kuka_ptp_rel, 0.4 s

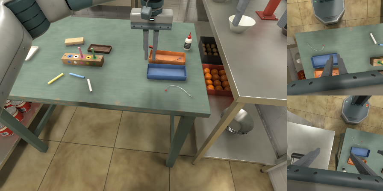R joints 123 42 -109 82 -67 98 -142, 645 -326 287, 0 0 -100, 0 100 0, 128. L joints 97 14 -86 83 -85 97 -111, 644 8 146, 0 0 -100, 2 100 0, 17. Torso joints 648. Camera 133 3 519, 64 4 -77, 6 -100 0

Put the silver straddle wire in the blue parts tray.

L: PTP_REL {A1 -3.16, A2 -4.90, A3 -1.99, A4 1.21, A5 -2.81, A6 -2.92, A7 5.25}
